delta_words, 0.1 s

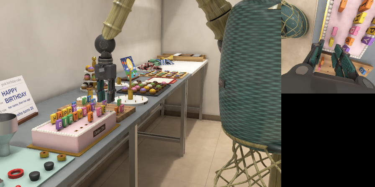R -151 310 1203, -1 100 -1, -93 -1 37, 34. Base. Camera 447, 0 23 97, 100 0 0

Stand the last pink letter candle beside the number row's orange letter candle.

R right 21 down 3 away 51 cw 1 B500500500
